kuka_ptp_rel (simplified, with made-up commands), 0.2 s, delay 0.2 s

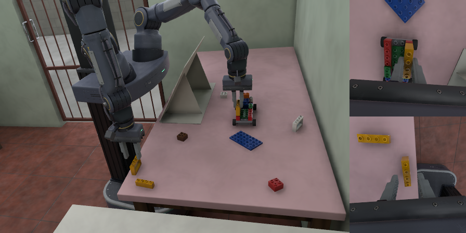R joints 37 37 -16 120 -19 10 51, 270 -433 806, 0 0 -100, -99 -15 0, 38. L joints -18 78 12 59 -38 57 -35, 560 -59 831, 0 0 -100, -99 -16 0, 15. Torso joints 573. Base. Camera 809 -1093 1417, -40 77 -50, 91 39 -14

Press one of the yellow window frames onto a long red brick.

L: PTP_REL {A1 0.02, A2 0.20, A3 -0.06, A4 -0.04, A5 -0.03, A6 -0.16, A7 0.03}
L: GRIP(0.0)
